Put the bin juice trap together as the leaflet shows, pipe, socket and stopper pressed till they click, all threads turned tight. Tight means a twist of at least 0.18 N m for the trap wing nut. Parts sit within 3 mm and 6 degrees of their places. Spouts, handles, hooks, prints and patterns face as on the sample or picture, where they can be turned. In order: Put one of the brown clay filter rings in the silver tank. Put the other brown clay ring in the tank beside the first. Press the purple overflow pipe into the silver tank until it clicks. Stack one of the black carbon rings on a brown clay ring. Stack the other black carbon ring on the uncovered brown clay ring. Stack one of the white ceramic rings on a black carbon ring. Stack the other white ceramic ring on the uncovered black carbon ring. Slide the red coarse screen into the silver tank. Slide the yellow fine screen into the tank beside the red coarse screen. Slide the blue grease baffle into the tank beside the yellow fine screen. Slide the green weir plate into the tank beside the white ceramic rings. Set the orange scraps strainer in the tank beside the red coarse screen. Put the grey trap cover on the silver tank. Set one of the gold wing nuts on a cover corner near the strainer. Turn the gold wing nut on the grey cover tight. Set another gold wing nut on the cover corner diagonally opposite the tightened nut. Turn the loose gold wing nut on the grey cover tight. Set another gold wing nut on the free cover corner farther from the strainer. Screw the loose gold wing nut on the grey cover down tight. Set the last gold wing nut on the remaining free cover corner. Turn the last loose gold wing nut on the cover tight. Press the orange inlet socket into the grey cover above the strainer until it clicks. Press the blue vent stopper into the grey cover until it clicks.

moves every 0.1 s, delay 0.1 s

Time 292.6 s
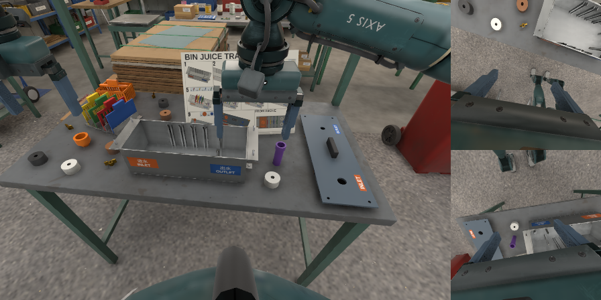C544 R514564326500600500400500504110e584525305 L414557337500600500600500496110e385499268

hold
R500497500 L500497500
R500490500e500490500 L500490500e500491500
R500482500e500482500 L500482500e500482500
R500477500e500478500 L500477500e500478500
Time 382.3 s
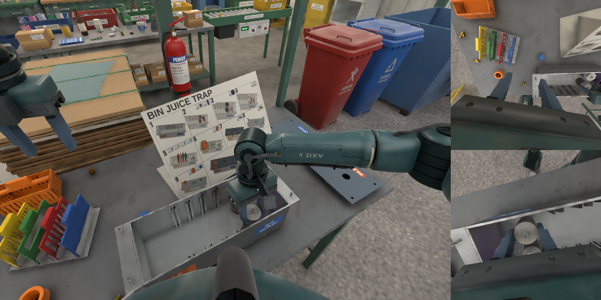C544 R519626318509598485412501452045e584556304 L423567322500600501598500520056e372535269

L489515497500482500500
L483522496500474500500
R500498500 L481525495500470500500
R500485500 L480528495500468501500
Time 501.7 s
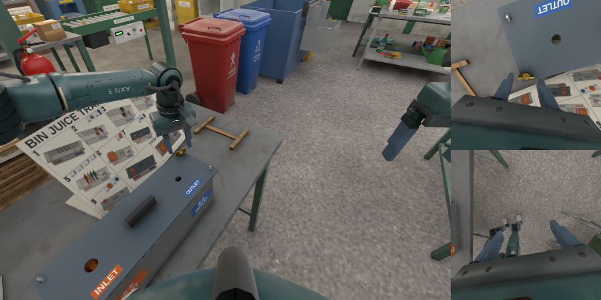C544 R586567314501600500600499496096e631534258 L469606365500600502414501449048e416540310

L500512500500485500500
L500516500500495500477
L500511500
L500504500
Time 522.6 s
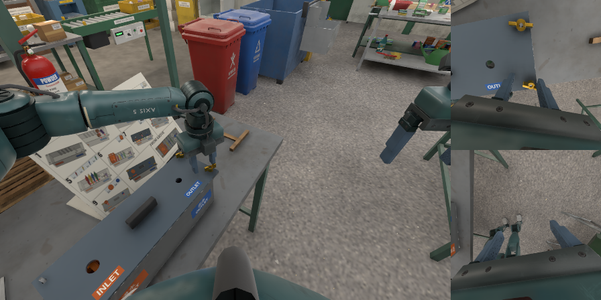C544 R586569314501600500600499496096e631535258 L489611349501600503583498556046e422546312

L508500477500493500500
L496500482500493500500
L487501488499493500500
L482501498499493500500
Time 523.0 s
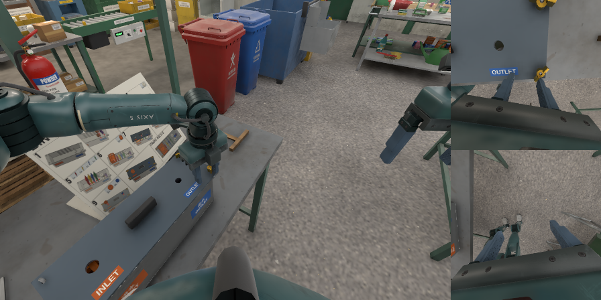C544 R586569314501600500600499496096e631535258 L490611341501600503576498564046e420545312

L481501508500493500500
L484501517500493501500
L493501520500493500500
L505500517500493500500
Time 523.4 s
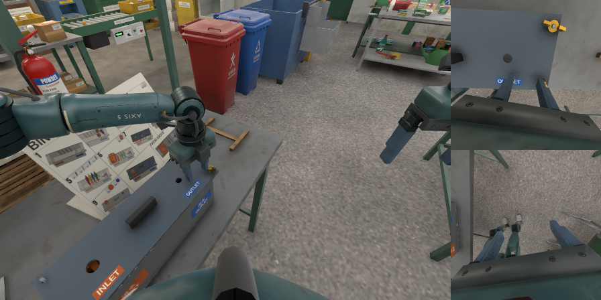C544 R586569314501600500600499496096e631535258 L484611345500600502570498572045e416545310

L515500512500493500500
L520500502500493500500
L523500492500493500500
L519500484500493500500
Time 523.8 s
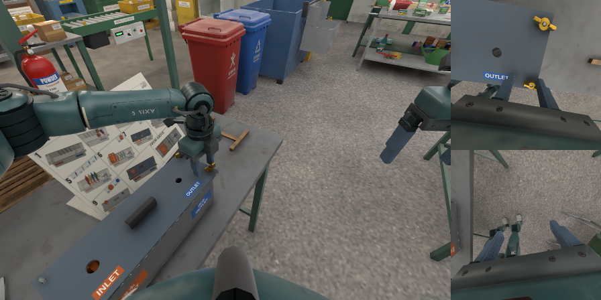C544 R586569314501600500600499496096e631535258 L489611348500600502561498579046e421546312

L512501479500494500500
L500501481500494500500
L490501486500493500500
L482501494500493500500
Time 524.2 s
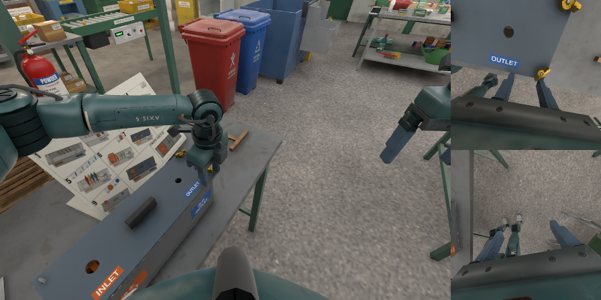C544 R586569314501600500600499496096e631535258 L492611340500600502553498585046e422546312

L479500503500493500500
L481500513500492500500
L488500518500493500500
L500500518500493500500
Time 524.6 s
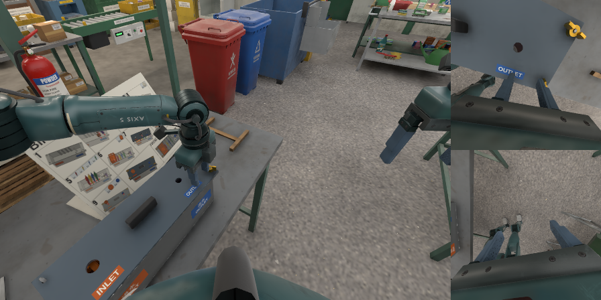C544 R586569314501600500600499496096e631535258 L486611342501600502544498590045e417546310

L512500516500493500500
L520501507500493501500
L525501498500493500500
L523500489501493499500
